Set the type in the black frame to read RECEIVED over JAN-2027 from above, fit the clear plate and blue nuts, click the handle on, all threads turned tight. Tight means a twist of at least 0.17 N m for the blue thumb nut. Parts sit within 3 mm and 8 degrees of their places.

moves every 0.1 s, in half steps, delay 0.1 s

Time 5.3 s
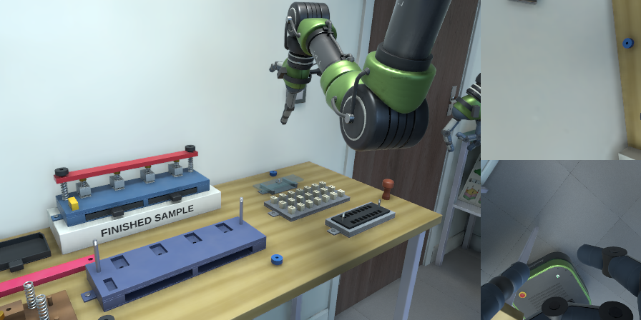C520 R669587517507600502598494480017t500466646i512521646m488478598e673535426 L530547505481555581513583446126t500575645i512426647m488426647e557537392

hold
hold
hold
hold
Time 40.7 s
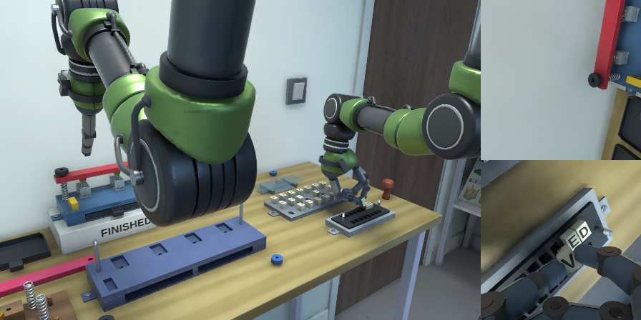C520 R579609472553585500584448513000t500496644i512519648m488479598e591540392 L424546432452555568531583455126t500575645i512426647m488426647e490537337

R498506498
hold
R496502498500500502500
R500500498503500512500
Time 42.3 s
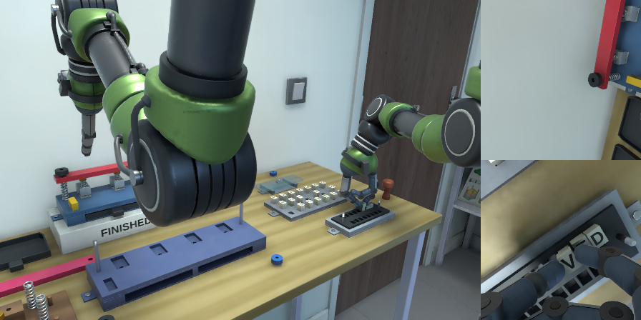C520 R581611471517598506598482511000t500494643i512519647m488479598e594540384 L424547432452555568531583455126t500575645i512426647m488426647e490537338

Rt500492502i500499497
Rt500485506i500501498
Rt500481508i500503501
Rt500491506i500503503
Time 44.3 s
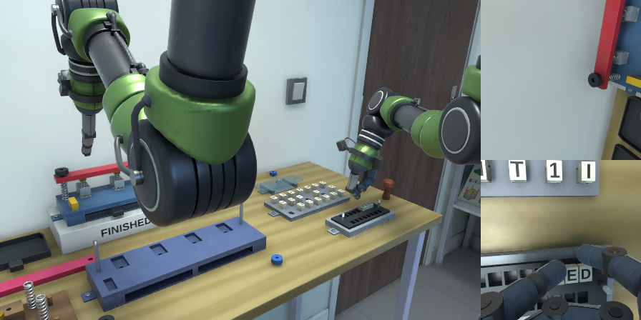C520 R581607476505596527572478566000t500496644i512521646m488478598e594540387 L424546432452555568531583455126t500575645i512426647m488426647e490537338

R496498534511388485500
R496498536507386482500
R496498538505384480500
R494498540503382478500
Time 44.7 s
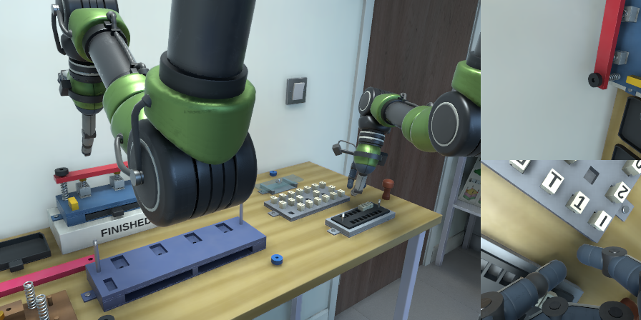C520 R580607483494594533517469593000t500496644i512521646m488478598e593539394 L424546432452555568531583455126t500575645i512426647m488426647e490537337

R494498540501382476500
R494498540497382474500
R496498538495384472500
R496496536491388474500
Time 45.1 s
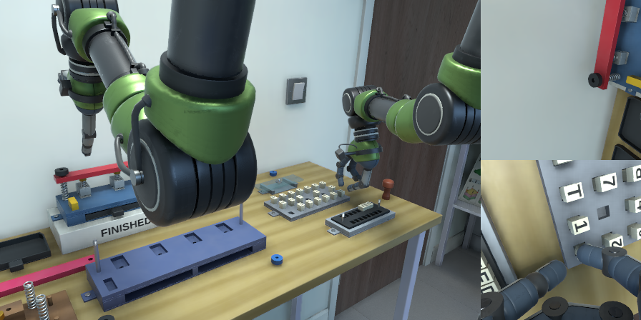C520 R579607490486596526451471582000t500496644i512521646m488478598e591538403 L424546432452555568531583455126t500575645i512426647m488426647e490537337

R496496534489392477500
R496496534487398479500
R495498530487404481500
R495498526487412483500
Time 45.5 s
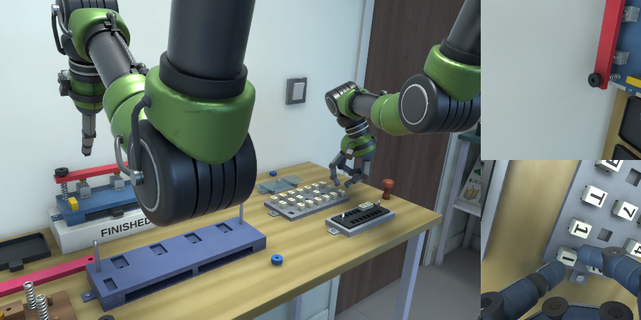C520 R578607496487599512409484539000t500496644i512521646m488478598e588535412 L424546432452555568531583455126t500575645i512426647m488426647e490537337

R497502520489422486500
R497506516490434490500
R498514510490448492500
R500520506492462494500
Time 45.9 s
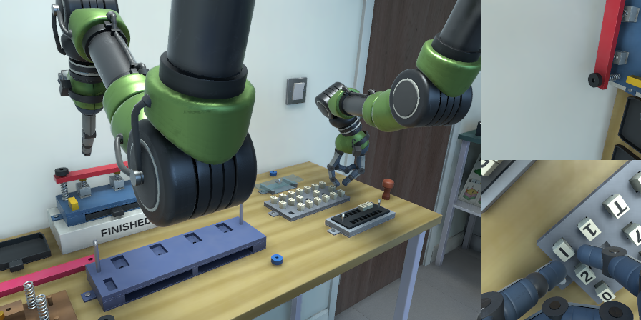C520 R578608499492600500400492498000t500496644i512521646m488478598e586533416 L424546432452555568531583455126t500575645i512426647m488426647e490537337

R500516502494478496500
hold
hold
hold
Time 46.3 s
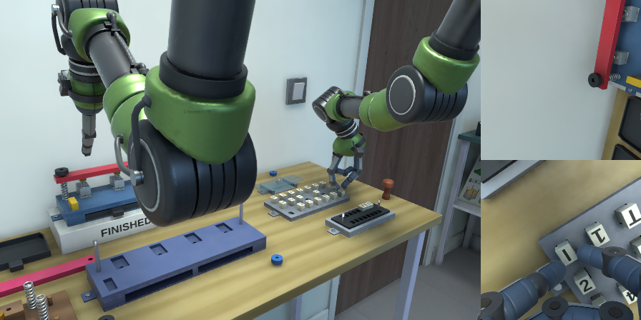C520 R578610500495600496401494485000t500496644i512521646m488478598e585532418 L424546432452555568531583455126t500575645i512426647m488426647e490537337

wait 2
R502504498
R502508498
R502512498
R502512500
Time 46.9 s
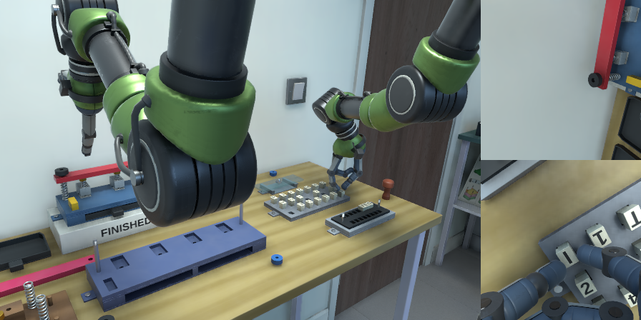C520 R578611500495600496401494485000t500496644i512521646m488478598e585532418 L424546432452555568531583455126t500575645i512426647m488426647e490537337

R502510498
R502508498
R500504498
hold
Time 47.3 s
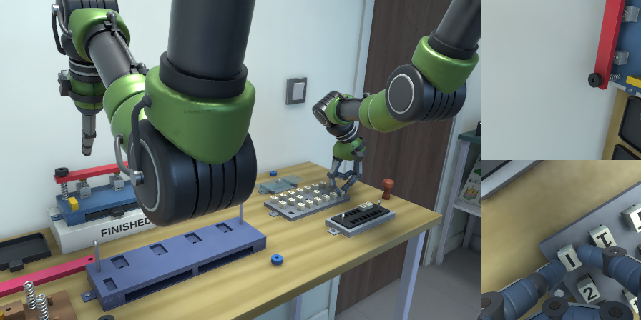C520 R578613500495600496401494485000t500496644i512522646m488478598e585532419 L424546432452555568531583455126t500575645i512426647m488426647e490537337

Ri500499501
hold
Ri500498501
hold
Rt500506498i500492499
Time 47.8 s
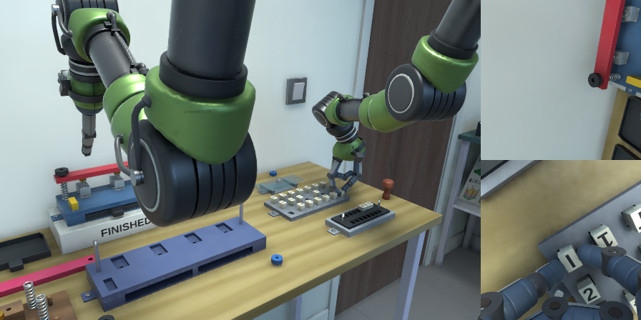C520 R578614500495600496401494485000t500495644i512522647m488478598e584532419 L424546432452555568531583455126t500575645i512426647m488426647e490537337

Ri500489498
Ri500487496
Rt500503498i500486495
Rt500502498i500485494
